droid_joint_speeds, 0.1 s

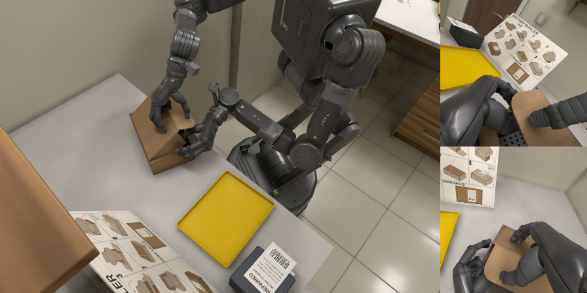R joints 75 7 -73 87 50 -78 75, 500 120 987, -15 29 -94, 99 12 -12, 63, tips 15 8 125, 24 86 126, 7 86 125, -10 40 66, -21 39 60. L joints 20 17 -49 107 -51 -93 154, 505 169 920, 95 -4 -30, -4 -100 -1, 23, tips 17 -28 124, 26 -66 126, 6 -66 125, -10 -42 58, -21 -40 53. Torso joints 320. Base. Camera 572 712 1664, -20 -55 -81, -94 33 1

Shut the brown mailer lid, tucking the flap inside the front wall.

[0.01, 0.00, 0.00, 0.01, 0.00, -0.01, 0.00, 0.44, 0.000, 0.000, 0.000, 0.000, 0.000, 0.000, 0.000, 0.000, 0.000, 0.000, 0.000, 0.000, 0.000, 0.000, 0.000, -0.39, 0.02, 0.12, 0.57, -0.27, -0.10, -0.30, 0.47, 0.000, 0.020, 0.001, -0.012, -0.025, 0.002, 0.000, -0.023, 0.000, 0.001, 0.014, 0.020, -0.002, 0.004, 0.014, -0.003, 0.000, 0.000, 0.00]
